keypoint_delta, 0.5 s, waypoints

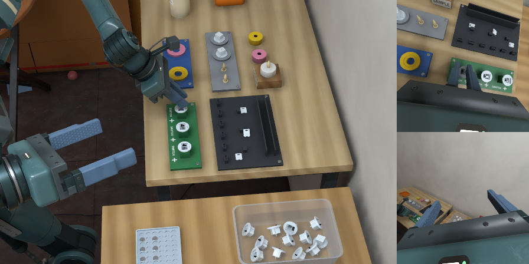R -139 666 578, 86 7 51, 50 -37 -78, 110. L -70 1091 1077, 57 82 5, 8 0 -100, 16. Base. Camera 1946, -2 75 67, 100 3 0

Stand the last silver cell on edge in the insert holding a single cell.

R500500500 L500510504498502501498501501 B500500500
